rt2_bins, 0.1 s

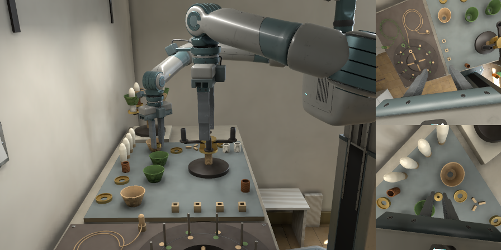R 691 -192 74, 0 0 -100, -86 -51 0, 25. L 595 300 294, 0 0 -100, -36 -93 0, 70. Base. Camera 760 1056 564, -15 -94 -31, -99 16 -3

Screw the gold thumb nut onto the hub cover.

0 122 133 144 128 129 137 255 128 128 128 128 128 128 115 128 128 128
